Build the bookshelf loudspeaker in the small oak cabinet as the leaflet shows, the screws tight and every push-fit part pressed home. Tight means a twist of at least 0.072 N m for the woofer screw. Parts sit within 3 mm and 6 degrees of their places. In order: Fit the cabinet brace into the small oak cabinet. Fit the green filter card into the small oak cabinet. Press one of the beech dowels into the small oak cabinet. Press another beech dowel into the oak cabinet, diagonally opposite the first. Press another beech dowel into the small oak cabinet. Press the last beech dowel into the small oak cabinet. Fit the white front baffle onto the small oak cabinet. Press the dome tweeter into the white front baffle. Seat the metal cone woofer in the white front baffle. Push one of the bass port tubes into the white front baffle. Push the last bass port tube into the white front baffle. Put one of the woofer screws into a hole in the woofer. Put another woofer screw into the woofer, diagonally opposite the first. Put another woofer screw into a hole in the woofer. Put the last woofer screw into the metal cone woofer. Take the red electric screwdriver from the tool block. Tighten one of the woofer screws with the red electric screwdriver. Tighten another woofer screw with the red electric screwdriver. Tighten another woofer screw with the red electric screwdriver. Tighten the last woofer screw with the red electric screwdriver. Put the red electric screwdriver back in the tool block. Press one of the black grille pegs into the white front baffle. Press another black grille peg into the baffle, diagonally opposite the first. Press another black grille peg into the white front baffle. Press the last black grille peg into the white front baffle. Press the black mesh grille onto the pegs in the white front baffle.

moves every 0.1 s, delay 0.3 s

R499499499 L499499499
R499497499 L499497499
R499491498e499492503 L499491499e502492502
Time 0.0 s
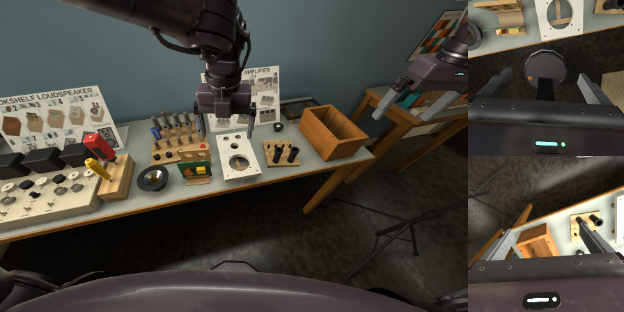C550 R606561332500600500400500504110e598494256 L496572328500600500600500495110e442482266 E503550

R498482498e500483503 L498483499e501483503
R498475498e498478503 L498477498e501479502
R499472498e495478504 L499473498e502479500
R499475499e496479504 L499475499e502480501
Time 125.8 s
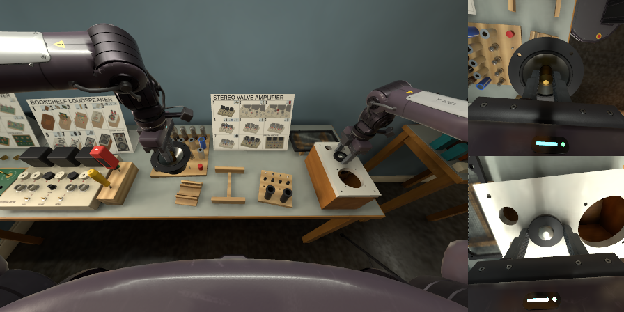C552 R617634353499600500500500400057e615541283 L451598326500600500500500400021e396513278 E500552

hold
hold
R499496498
R499498498500500500500
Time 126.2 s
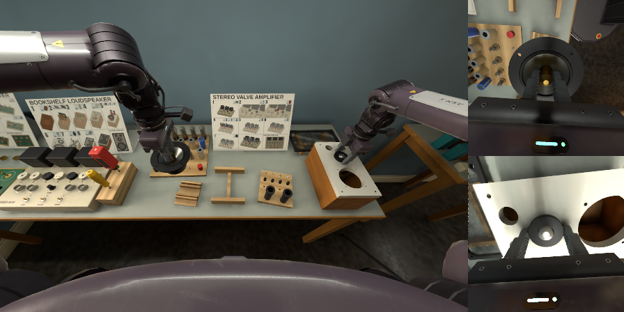C552 R616634352499600500500500400057e615540281 L451597325500600499500499400021e396513277 E500552

hold
hold
hold
hold
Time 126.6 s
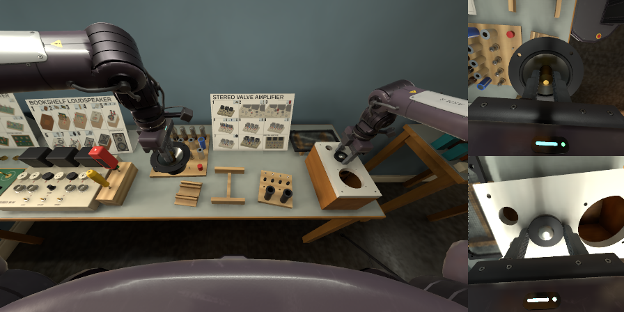C552 R616634352498600500500500400057e615540281 L451597325500600499500499400021e396513277 E500552

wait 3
R499499498500500500510
R499499498500500500509
hold
hold
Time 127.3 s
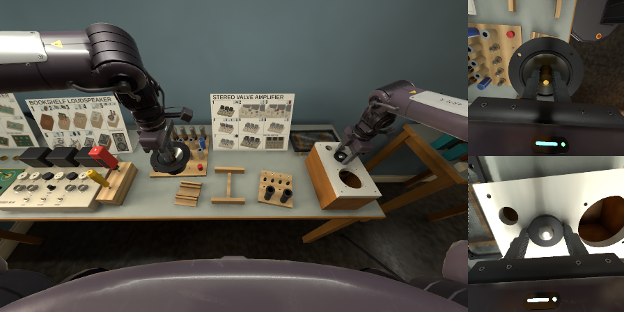C552 R616634352498600500500500400057e615540281 L451597325500600499500499400021e396513277 E500552

R499497498
R500489498500500499500
R498480498
R491473494
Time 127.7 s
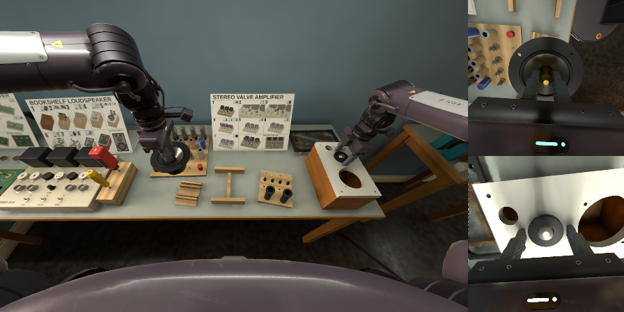C552 R616634352498600500500500400067e615541281 L451597325500600499500499400021e396513277 E500552

R482470490
R470475485
R460483481
R455488479
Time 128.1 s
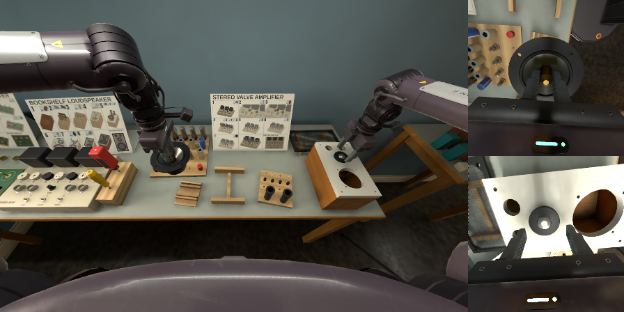C552 R614625351499600500500500400066e616538279 L451597325500600499500499400021e396513277 E500552

R454488480e497489500
R455488480e494484502
R455488479e493487504
R455488479e491486506
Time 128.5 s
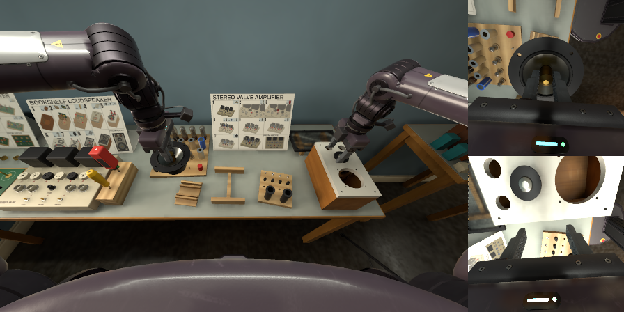C552 R596618344499600501500501400066e619535274 L451597325500600499500499400021e396513277 E500552

R455488479500500500500e489485508
R455488479e487486510
R456488480e484483511
R458489481499500500500e483483512
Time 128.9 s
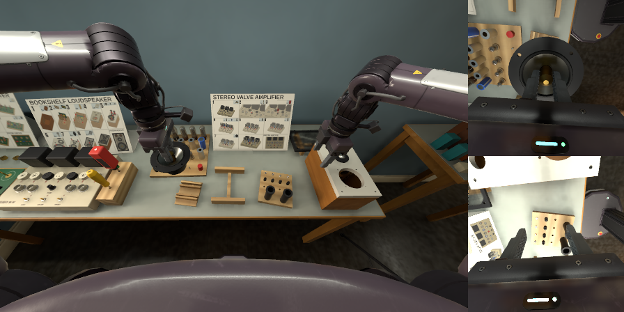C552 R577613336500600501500501400066e617529274 L451597325500600499500499400021e396513277 E500552

R462490482e484488512
R471492486e487492510
R481494491e490492506
R492497495e493494503
